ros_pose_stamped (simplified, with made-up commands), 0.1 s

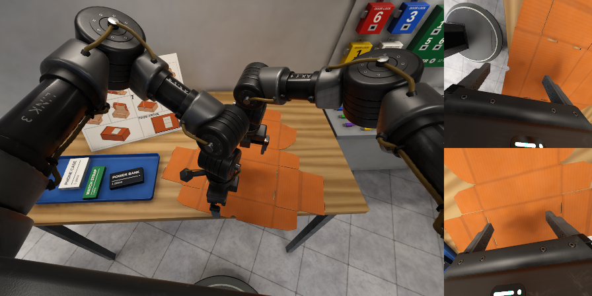R 582 -16 110, 15 -1 -99, -10 -100 0, 110. L 394 44 115, 7 0 -100, 99 -10 7, 110. Base. Head 7 53. Camera 124 9 697, 60 7 -79, 12 -99 0
right_pose: {position: {x: 0.5820, y: -0.0157, z: 0.1095}, orientation: {x: 0.996, y: -0.049, z: 0.078, w: 0.003}}
right_gripper: {position: 0.1100}
left_pose: {position: {x: 0.3942, y: 0.0442, z: 0.1145}, orientation: {x: 0.740, y: 0.672, z: 0.025, w: 0.025}}
left_gripper: {position: 0.1100}
base: {forward: 0.0000, left: 0.0000, turn_left: 0.000}
head: {pan: 0.122, tilt: 0.918}

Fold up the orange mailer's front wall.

right_pose: {position: {x: 0.5833, y: -0.0217, z: 0.0914}, orientation: {x: 0.997, y: -0.053, z: 0.064, w: 0.001}}
right_gripper: {position: 0.1060}
left_pose: {position: {x: 0.3925, y: 0.0420, z: 0.1103}, orientation: {x: 0.740, y: 0.671, z: 0.032, w: 0.030}}
left_gripper: {position: 0.1040}
